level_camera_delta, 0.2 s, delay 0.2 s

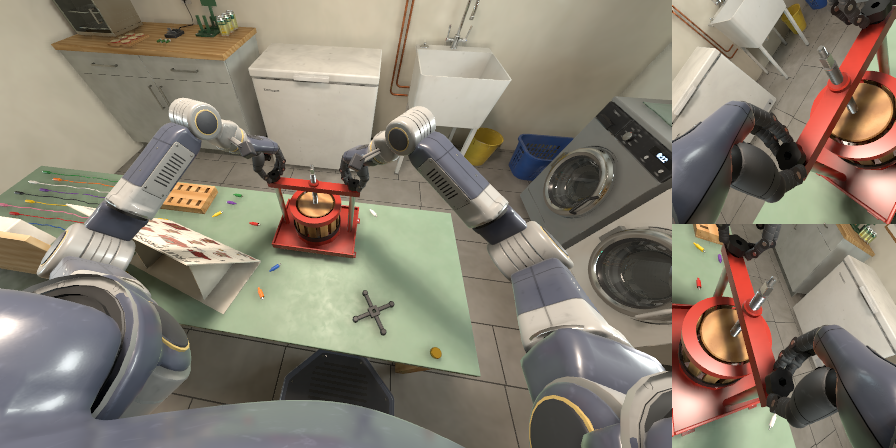R 50 437 452, -1 100 0, -63 -1 78, 26, tips 15 26 124, 24 67 125, 7 68 125, -10 43 56, -22 42 51. L -181 437 489, 0 100 0, -64 0 -77, 24, tips 23 -28 124, 23 -69 126, 4 -64 124, -10 -43 56, -22 -42 51. Base. Camera 1470, 0 81 58, 100 0 0

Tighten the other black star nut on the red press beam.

R502500501500530500485t503533486i497483494m498483493r500499500l500500500 L504499498499532500485t487469487i498521493m501512495r500500500l501501501 B500500500
